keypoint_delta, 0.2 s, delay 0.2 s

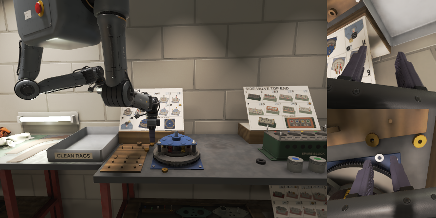R -71 347 980, 0 100 0, 1 0 100, 32. L -356 160 1141, 22 95 24, -75 0 66, 52. Base. Camera 419, 0 18 98, 100 2 0

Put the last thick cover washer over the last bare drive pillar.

R505531497483499502520499495 L500500500 B500500500
